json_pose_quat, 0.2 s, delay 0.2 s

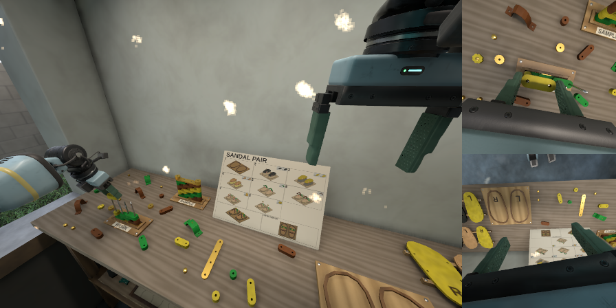R 412 -129 451, 0 0 -100, 0 100 0, 110. L 598 566 140, 31 -12 -94, -19 -98 6, 58. Base. Camera 194 15 549, 89 15 -43, 16 -99 0
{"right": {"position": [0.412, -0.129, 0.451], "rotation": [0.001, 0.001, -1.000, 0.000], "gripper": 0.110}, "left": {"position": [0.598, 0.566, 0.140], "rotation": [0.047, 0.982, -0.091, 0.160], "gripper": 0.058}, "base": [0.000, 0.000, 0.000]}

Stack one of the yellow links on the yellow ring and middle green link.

{"left": {"position": [0.597, 0.566, 0.132], "rotation": [0.039, 0.980, -0.093, 0.174], "gripper": 0.049}}
